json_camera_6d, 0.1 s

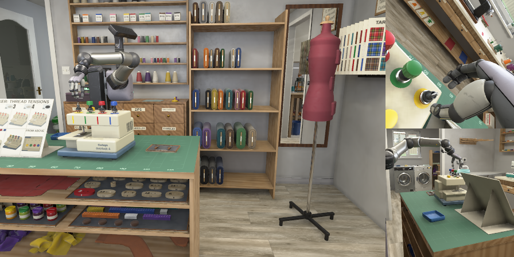R -551 -160 1235, 0 98 21, -15 21 -97, 37, tips 13 14 104, 20 64 105, 6 64 105, -9 34 56. Base. Camera 388, 0 -98 -21
{"arm": {"position": [-0.551, -0.160, 1.235], "rotation": [0.988, 0.029, -0.149, -0.152, 0.208, -0.966], "gripper": 0.037, "thumb": [0.013, 0.014, 0.104], "index": [0.020, 0.064, 0.105], "middle": [0.006, 0.064, 0.105], "ring": [-0.009, 0.034, 0.056]}, "base": [0.000, 0.000, 0.000]}

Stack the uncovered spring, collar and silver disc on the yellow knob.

{"arm": {"position": [-0.557, -0.129, 1.232], "rotation": [0.988, 0.029, -0.149, -0.152, 0.203, -0.967], "gripper": 0.037, "thumb": [0.013, 0.014, 0.104], "index": [0.020, 0.064, 0.105], "middle": [0.006, 0.064, 0.105], "ring": [-0.008, 0.034, 0.055]}, "base": [0.000, 0.000, 0.000]}
